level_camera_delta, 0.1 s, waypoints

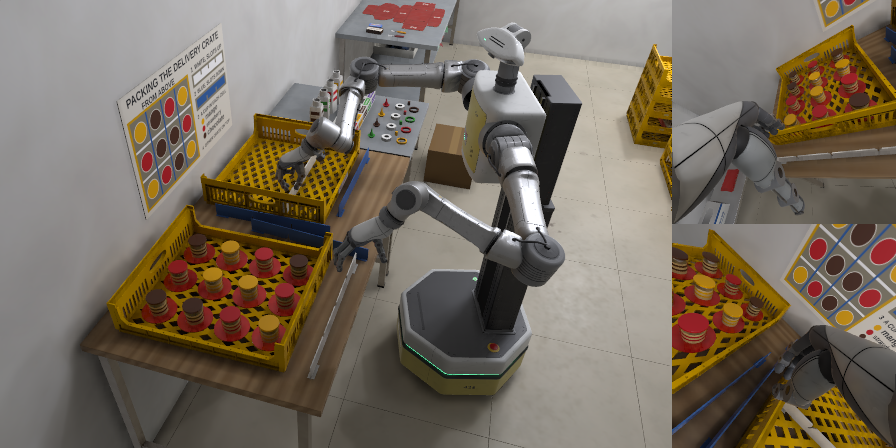R -125 1081 1528, 0 100 0, -100 0 4, 15, tips 16 35 134, 26 67 135, 6 66 135, -11 44 71. L 91 1002 1084, 0 100 0, 99 0 17, 104, tips 9 10 133, 25 -112 135, 6 -113 135, -11 -113 131. Base. Camera 2032, 2 63 78, 100 -2 0

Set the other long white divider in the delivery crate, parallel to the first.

R500500501500500502501t500500500i500500500m500499500r500500499 L500500501 B518523567
